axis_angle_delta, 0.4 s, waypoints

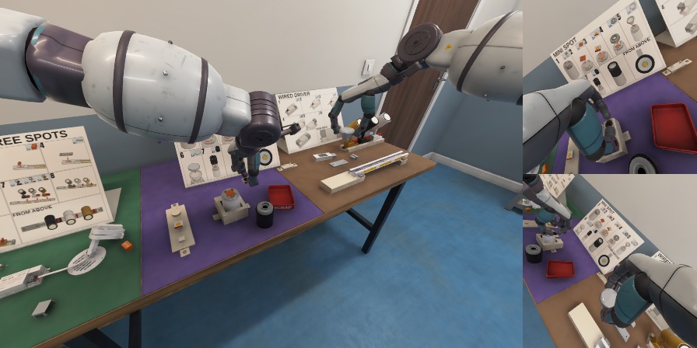R 800 -403 1035, 0 -1 -100, 72 70 -1, 41, tips 21 27 153, 33 89 154, 9 89 154. L 741 -54 917, 0 0 -100, -93 -38 0, 8, tips 25 -35 134, 27 -74 135, 9 -54 82. Base. Camera 261 -16 1260, 82 -15 -56, -18 -98 0

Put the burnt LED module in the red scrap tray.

right position: 0.0 0.0 0.0; rotation: 0.78 0.61 0.14 0.5; gripper: 2.7; thumb: 0.0 1.0 -0.2; index: -0.1 -0.5 -0.1; middle: 0.0 -0.4 -0.2
left position: 2.5 -8.6 0.0; rotation: 0.01 -0.13 -0.99 1.3; gripper: 0.0; thumb: 0.0 -0.4 -0.2; index: 0.1 0.4 -0.2; middle: 0.0 -0.1 -0.1
base: -0.1 0.0 0.0
